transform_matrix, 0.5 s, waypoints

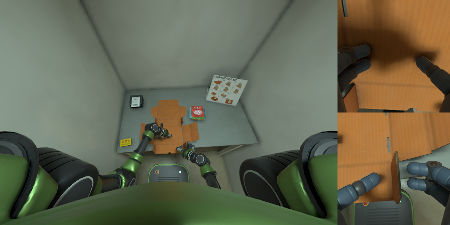R 315 -130 835, 61 1 -80, 2 -100 0, 34, tips 0 -26 130, 12 25 130, -12 25 130. L 397 46 796, 3 0 -100, 1 -100 0, 65, tips 0 41 142, 12 -41 142, -12 -41 143. Base. Head 0 60. Camera 96 0 1744, 50 0 -87, 0 -100 0
right matrix: 0.796 0.020 0.605 0.315 0.017 -1.000 0.011 -0.130 0.606 0.002 -0.796 0.835; gripper: 0.034; thumb: 0.000 -0.026 0.130; index: 0.012 0.025 0.130; middle: -0.012 0.025 0.130
left matrix: 0.999 0.005 0.033 0.397 0.005 -1.000 0.002 0.046 0.033 -0.002 -0.999 0.796; gripper: 0.065; thumb: 0.000 0.041 0.142; index: 0.012 -0.041 0.142; middle: -0.012 -0.041 0.143
base: 0.000 0.000 0.000
head: -0.001 1.047

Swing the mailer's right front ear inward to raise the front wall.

right matrix: 0.796 0.020 0.605 0.315 0.017 -1.000 0.011 -0.130 0.605 0.001 -0.796 0.834; gripper: 0.017; thumb: 0.000 -0.017 0.130; index: 0.012 0.016 0.130; middle: -0.012 0.016 0.130
left matrix: 0.999 0.005 0.034 0.396 0.005 -1.000 0.000 0.046 0.034 0.000 -0.999 0.792; thumb: 0.000 0.043 0.142; index: 0.012 -0.041 0.143; middle: -0.012 -0.038 0.143
